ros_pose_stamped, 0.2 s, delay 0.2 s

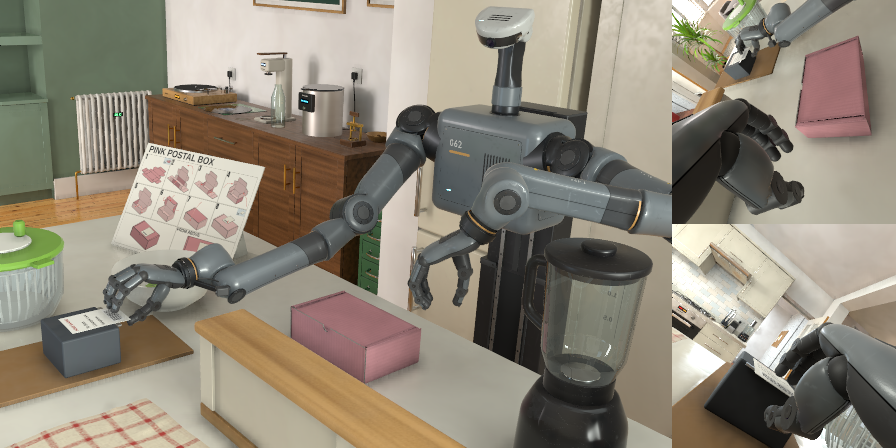R 860 -278 1001, 75 -4 -66, 66 -4 75, 35, tips 16 21 123, 26 72 125, 6 73 124, -15 73 121. L 509 230 1115, -4 7 -100, -54 84 8, 35, tips 17 -21 124, 26 -73 125, 6 -73 125, -15 -73 121. Base. Camera 1497 1010 1644, -65 -70 -31, -74 67 4
right_pose: {position: {x: 0.8595, y: -0.2779, z: 1.0011}, orientation: {x: 0.664, y: 0.624, z: 0.284, w: 0.298}}
right_gripper: {position: 0.0347}
right_thumb: {thumb_x: 0.0163, thumb_y: 0.0215, thumb_z: 0.1232}
right_index: {index_x: 0.0258, index_y: 0.0723, index_z: 0.1246}
right_middle: {middle_x: 0.0056, middle_y: 0.0730, middle_z: 0.1244}
right_ring: {ring_x: -0.0149, ring_y: 0.0728, ring_z: 0.1213}
left_pose: {position: {x: 0.5089, y: 0.2302, z: 1.1147}, orientation: {x: 0.282, y: -0.958, z: -0.039, w: 0.009}}
left_gripper: {position: 0.0350}
left_thumb: {thumb_x: 0.0167, thumb_y: -0.0214, thumb_z: 0.1237}
left_index: {index_x: 0.0259, index_y: -0.0727, index_z: 0.1252}
left_middle: {middle_x: 0.0056, middle_y: -0.0730, middle_z: 0.1249}
left_ring: {ring_x: -0.0149, ring_y: -0.0725, ring_z: 0.1214}
base: {forward: 0.0000, left: 0.0000, turn_left: 0.000}

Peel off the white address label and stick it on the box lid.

right_pose: {position: {x: 0.8628, y: -0.2773, z: 1.0013}, orientation: {x: 0.665, y: 0.624, z: 0.282, w: 0.298}}
right_gripper: {position: 0.0350}
right_thumb: {thumb_x: 0.0163, thumb_y: 0.0212, thumb_z: 0.1233}
right_index: {index_x: 0.0258, index_y: 0.0724, index_z: 0.1246}
right_middle: {middle_x: 0.0056, middle_y: 0.0724, middle_z: 0.1245}
right_ring: {ring_x: -0.0153, ring_y: 0.0731, ring_z: 0.1210}
left_pose: {position: {x: 0.5083, y: 0.2296, z: 1.1150}, orientation: {x: 0.282, y: -0.958, z: -0.039, w: 0.009}}
left_gripper: {position: 0.0353}
left_thumb: {thumb_x: 0.0168, thumb_y: -0.0214, thumb_z: 0.1237}
left_index: {index_x: 0.0260, index_y: -0.0733, index_z: 0.1252}
left_middle: {middle_x: 0.0056, middle_y: -0.0735, middle_z: 0.1246}
left_ring: {ring_x: -0.0147, ring_y: -0.0726, ring_z: 0.1214}
base: {forward: 0.0000, left: 0.0000, turn_left: 0.001}
